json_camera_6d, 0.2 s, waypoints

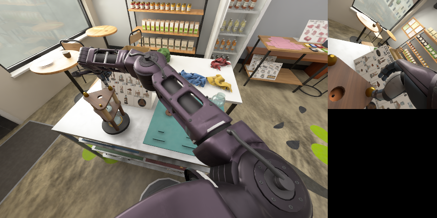R -309 -148 591, 5 57 82, -38 -75 55, 32, tips 14 14 106, 20 59 105, 6 59 105, -8 34 55, -18 33 50. Base. Head -28 52. Camera 1506, 0 -62 -78
{"arm": {"position": [-0.309, -0.148, 0.591], "rotation": [-0.924, 0.339, -0.179, -0.380, -0.747, 0.545], "gripper": 0.032, "thumb": [0.014, 0.014, 0.106], "index": [0.020, 0.059, 0.105], "middle": [0.006, 0.059, 0.105], "ring": [-0.008, 0.034, 0.055], "little": [-0.018, 0.033, 0.050]}, "base": [0.000, 0.000, 0.000], "head": [-0.481, 0.900]}

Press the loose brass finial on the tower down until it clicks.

{"arm": {"position": [-0.305, -0.135, 0.590], "rotation": [-0.924, 0.339, -0.179, -0.380, -0.747, 0.545], "gripper": 0.028, "thumb": [0.013, 0.018, 0.105], "index": [0.020, 0.059, 0.105], "middle": [0.006, 0.059, 0.105], "ring": [-0.008, 0.034, 0.055], "little": [-0.018, 0.033, 0.051]}, "base": [0.000, 0.000, -0.001], "head": [-0.481, 0.900]}
